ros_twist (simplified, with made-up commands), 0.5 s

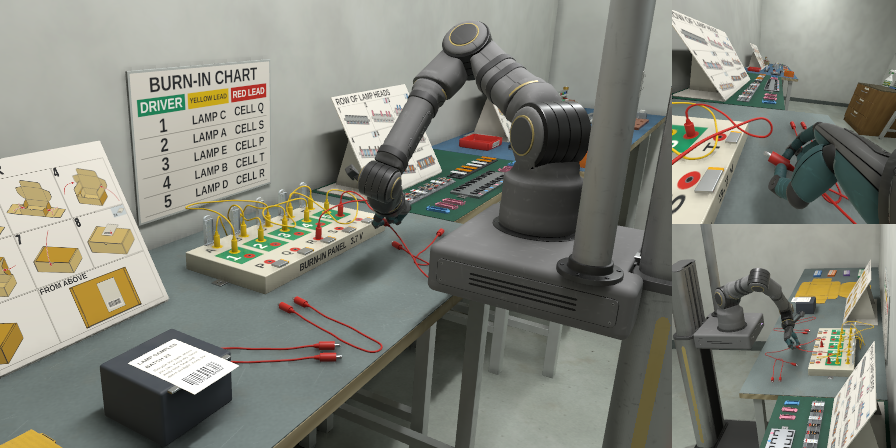R 392 -64 64, 54 -26 -80, -39 -92 4, 0, tips 15 32 90, 15 51 91, 5 38 52. Base. Camera -213 1069 499, 51 -80 -32, -84 -54 2

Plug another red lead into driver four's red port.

twist: {linear: {x: -0.005, y: 0.025, z: 0.075}, angular: {x: 0.10, y: 0.38, z: 0.61}}
gripper: {position: 0.000}
thumb: {thumb_x: 0.000, thumb_y: -0.002, thumb_z: 0.000}
index: {index_x: -0.001, index_y: 0.004, index_z: 0.002}
middle: {middle_x: 0.000, middle_y: 0.000, middle_z: 0.000}
cmd_vel: {linear: {x: 0.000, y: 0.000}, angular: {z: 0.000}}
